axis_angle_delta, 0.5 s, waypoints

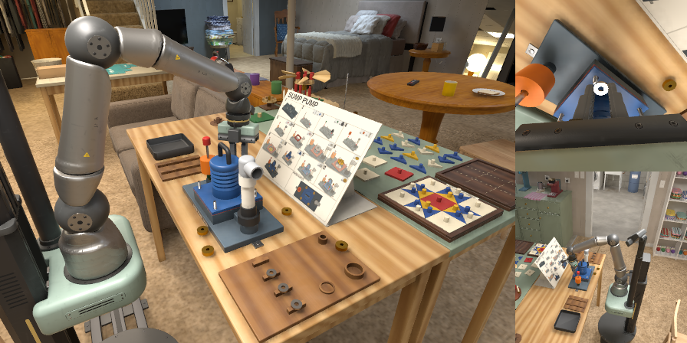R 466 24 112, -6 -7 -100, 71 -71 0, 20. Base. Camera 105 -767 542, 42 78 -47, 88 -48 -1

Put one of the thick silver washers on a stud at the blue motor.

position: -0.8 0.4 -0.3; rotation: 0.51 0.86 -0.07 0.3; gripper: 1.7
